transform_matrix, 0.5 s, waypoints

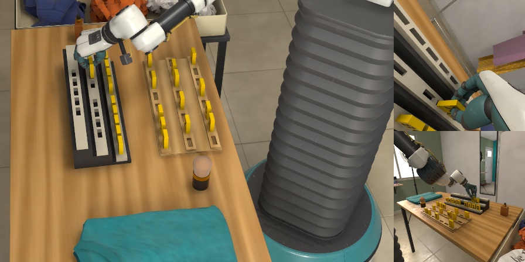R 370 -645 101, -28 -26 -92, 64 -77 3, 6, tips 14 34 124, 24 55 125, 6 56 125, -10 43 56, -22 42 51. Base. Camera 1541 267 1322, -64 -30 -71, -48 87 6
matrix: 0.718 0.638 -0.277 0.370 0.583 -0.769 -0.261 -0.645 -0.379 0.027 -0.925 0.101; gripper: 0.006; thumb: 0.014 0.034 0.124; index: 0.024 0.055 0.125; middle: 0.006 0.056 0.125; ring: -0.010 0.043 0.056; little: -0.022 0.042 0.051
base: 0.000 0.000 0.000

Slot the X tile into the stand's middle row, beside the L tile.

matrix: 0.719 0.638 -0.276 0.370 0.583 -0.769 -0.262 -0.646 -0.380 0.027 -0.925 0.090; gripper: 0.000; thumb: 0.015 0.046 0.121; index: 0.023 0.050 0.122; middle: 0.005 0.051 0.122; ring: -0.011 0.042 0.056; little: -0.022 0.042 0.050
